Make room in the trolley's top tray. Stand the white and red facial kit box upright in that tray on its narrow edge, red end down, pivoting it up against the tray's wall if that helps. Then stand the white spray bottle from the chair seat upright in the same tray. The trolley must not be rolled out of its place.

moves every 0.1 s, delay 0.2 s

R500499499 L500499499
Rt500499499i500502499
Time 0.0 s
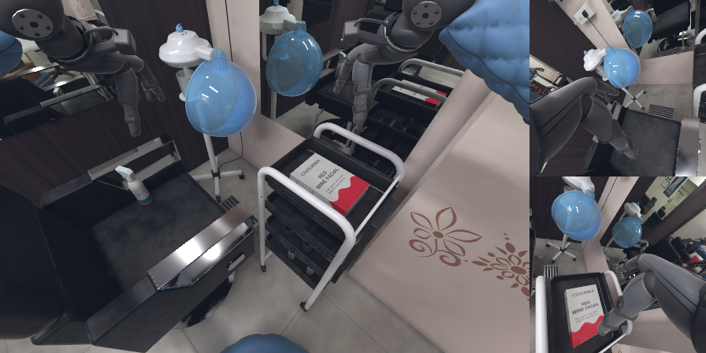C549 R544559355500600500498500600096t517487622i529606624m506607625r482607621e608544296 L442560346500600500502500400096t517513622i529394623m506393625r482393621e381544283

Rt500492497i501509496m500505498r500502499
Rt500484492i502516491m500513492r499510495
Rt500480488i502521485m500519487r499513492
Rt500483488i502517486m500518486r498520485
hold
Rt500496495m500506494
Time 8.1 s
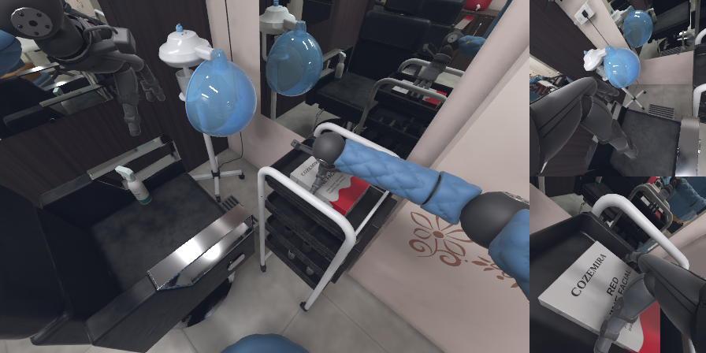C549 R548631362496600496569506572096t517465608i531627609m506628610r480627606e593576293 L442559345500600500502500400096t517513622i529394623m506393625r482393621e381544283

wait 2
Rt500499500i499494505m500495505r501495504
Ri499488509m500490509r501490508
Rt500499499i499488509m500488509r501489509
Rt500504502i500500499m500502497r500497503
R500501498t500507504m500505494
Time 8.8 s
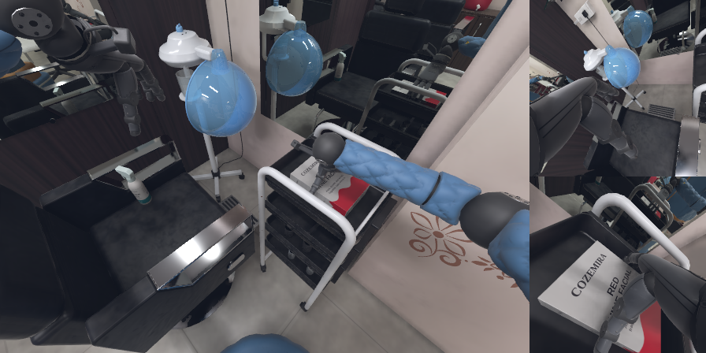C549 R548631362496600496569506572096t517464607i531623613m506624614r480623610e593576293 L442559346500600500502500400096t517513622i529394623m506393625r482393621e381544283

Rt500510507i500500499m500504497r500501499
Rt500508505i500496502m500499501r500497502
R501501499i500495503
Rr500498501
Ri500497502r500497501
hold
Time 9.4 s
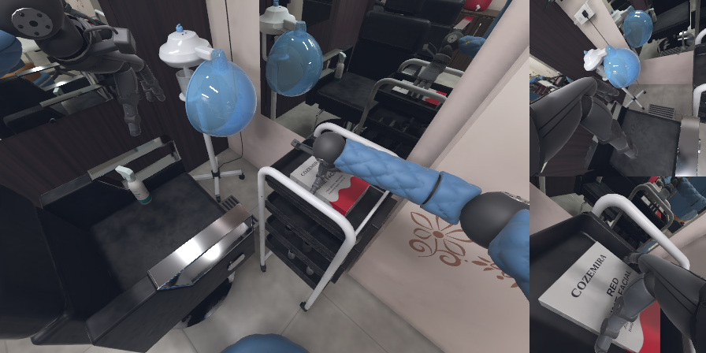C549 R548631362495600495569507572096t517467609i531621613m506622614r481619614e593576294 L442559346500600500502500400096t517513622i529394623m506393625r482393621e382544283

Rt500506504r500498501
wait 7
R500499498t500503502i500499501r500499500
R500497497t499500500i500500501r500500501
R499497497t500499499i500501499m500501499r500501499
R498497496t500498498i500501498m500502498r500502499
Rt500497498i500502498m500503498r500502498
Ri500503497m500504497r500503497
Rt500497498i501506495m500507495r499507493
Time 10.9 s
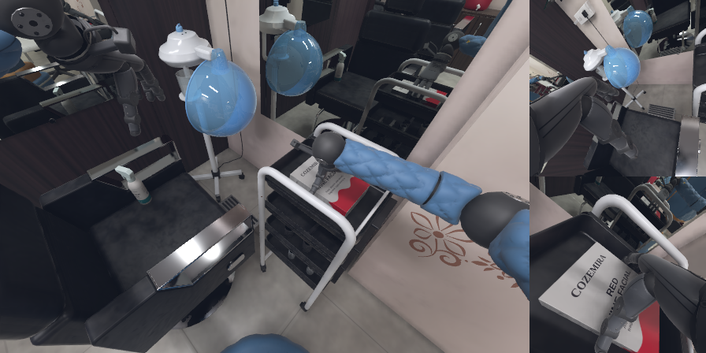C549 R548630361496600495569506572096t517467609i531623613m506623614r481621613e593576293 L442559345500600500502500400096t517513622i529394623m506393625r482393621e381544283

Rm500506495r499507493
Rt500503502i500497503m500497503r500495503
Rt500507507i499489509m500489509r501489509
Rt500512510i499487510m500488510
Rt500512508i499493505r500496503
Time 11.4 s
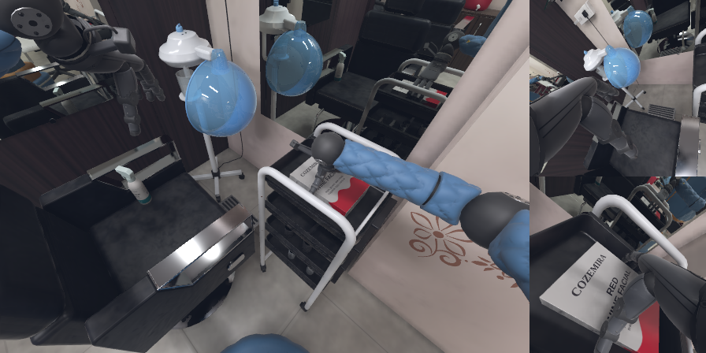C549 R548630361496600496569506572096t516464607i532628608m506629609r480627607e593576293 L442559345500600500502500400096t517513622i529394623m506393625r482393621e381544283

Rt500503502i500500499m500495503r500502498
Rt500505502i500494502m500499499r500497501
Rt500505503i500494503r500498501
Rt500506504r500499500
Rr500499500
Rt500505503m500498501
hold
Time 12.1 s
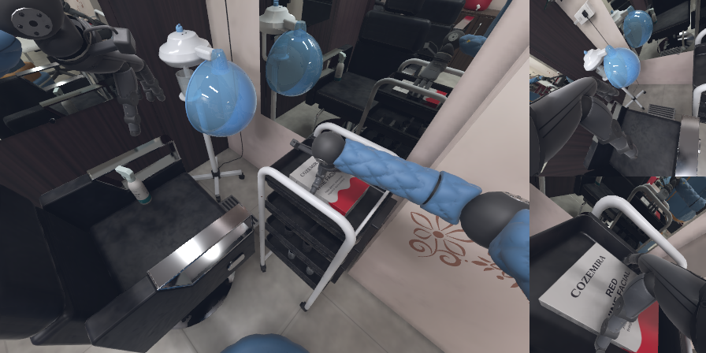C549 R548630361496600496569506572096t517470613i531620615m506620617r481619613e593576293 L442559345500600500502500400096t517513622i529394623m506393625r482393621e381544283

hold
R501500499500501500500t499501500i500493504m500497501
R501501500
Rt499501499i499491504m500496501
hold
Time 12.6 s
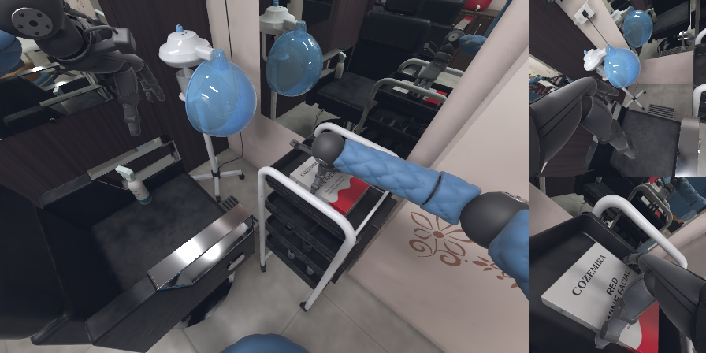C549 R548630361495600495569507572096t517473615i531622614m506620617r481620613e593576293 L442559346500600500502500400096t517513622i529394623m506393625r482393621e382544283

hold
Ri499490505m500495502
R502501500
Rt499499500i499489506m500494502r500496502
Rt498500500i499488506
hold
Rt498503501i499488505m500494502r500496502
R500499497502500498500
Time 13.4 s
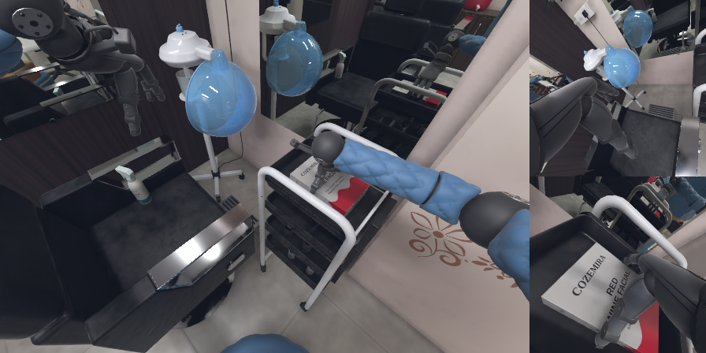C549 R548630361495600496569506572096t517474615i531620615m506619617r481619613e593576294 L442559346500600500502500400096t517513622i529394623m506393625r482393621e382544283

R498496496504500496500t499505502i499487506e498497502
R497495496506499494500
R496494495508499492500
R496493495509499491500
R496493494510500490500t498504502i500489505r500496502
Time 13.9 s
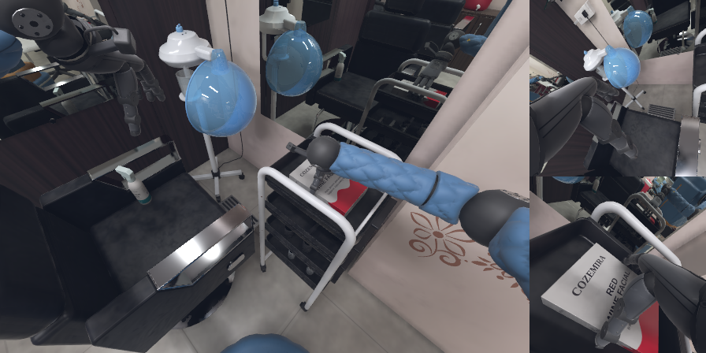C549 R547629361500600501569499572096t517474615i531619615m506618617r481618614e593575294 L442559346500600500502500400096t517513622i529394623m506393625r482393621e381544283

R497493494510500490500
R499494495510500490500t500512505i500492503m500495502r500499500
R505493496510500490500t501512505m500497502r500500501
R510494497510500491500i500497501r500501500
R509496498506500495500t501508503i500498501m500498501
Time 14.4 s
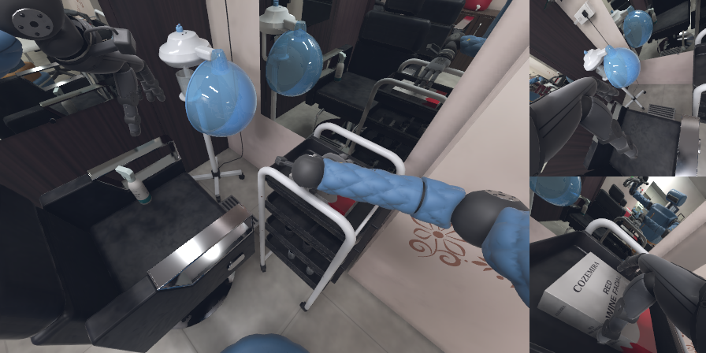C549 R546625359519596520566472570096t515480619i529607621m506613619r481615615e590576295 L442559346500600500502500400096t517513622i529394623m506393625r482393621e382544283

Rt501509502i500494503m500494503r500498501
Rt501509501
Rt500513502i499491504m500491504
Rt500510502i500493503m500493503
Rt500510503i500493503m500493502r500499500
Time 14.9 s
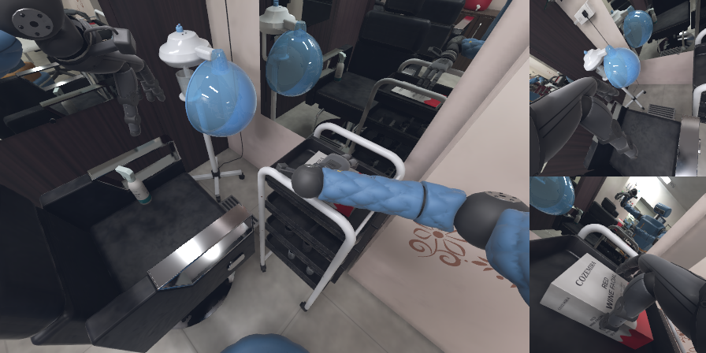C549 R549624358525593527564463567093t517494623i529601624m506606623r481614617e591576294 L442559346500600500502500400096t517513622i529394623m506393625r482393621e382544283

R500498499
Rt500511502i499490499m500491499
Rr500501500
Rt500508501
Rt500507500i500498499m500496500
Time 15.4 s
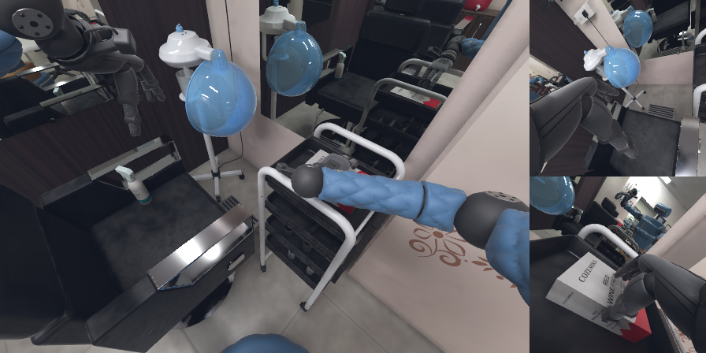C549 R549624358525593527564463567073t517504626i527590628m506597625r481613617e591576294 L442559346500600500502500400096t517513622i529394623m506393625r482393621e382544283

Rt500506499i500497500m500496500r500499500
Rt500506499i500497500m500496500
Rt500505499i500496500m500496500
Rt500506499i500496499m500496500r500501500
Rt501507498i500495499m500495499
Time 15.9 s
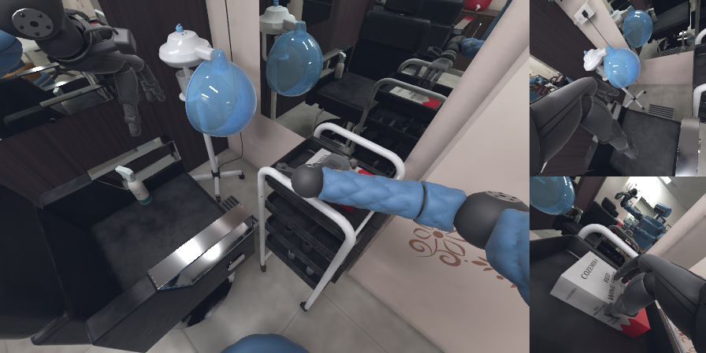C549 R549624358525593527564463567055t517514626i527582626m506588625r481613617e591576294 L442559346500600500502500400096t517513622i529394623m506393625r482393621e382544283

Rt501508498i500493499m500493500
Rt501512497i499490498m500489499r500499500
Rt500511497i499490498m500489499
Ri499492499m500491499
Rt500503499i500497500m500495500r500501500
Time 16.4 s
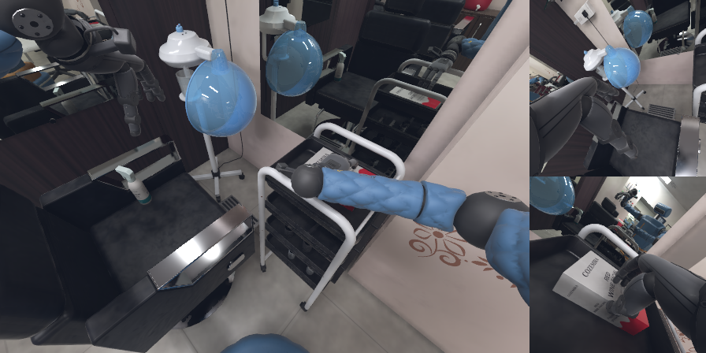C549 R549624358525593527564463567035t518523623i526571624m506577624r481613617e591576294 L442559346500600500502500400096t517513622i529394623m506393625r482393621e382544283

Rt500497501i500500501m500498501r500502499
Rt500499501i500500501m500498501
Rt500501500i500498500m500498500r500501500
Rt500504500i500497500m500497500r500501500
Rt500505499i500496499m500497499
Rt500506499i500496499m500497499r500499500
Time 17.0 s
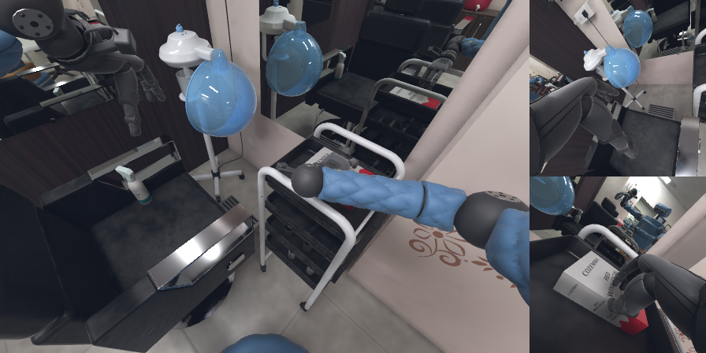C549 R549624359525593527564463567024t518526622i525566624m506569624r481615616e591576294 L442560346500600500502500400096t517513622i529394623m506393625r482393621e382544283

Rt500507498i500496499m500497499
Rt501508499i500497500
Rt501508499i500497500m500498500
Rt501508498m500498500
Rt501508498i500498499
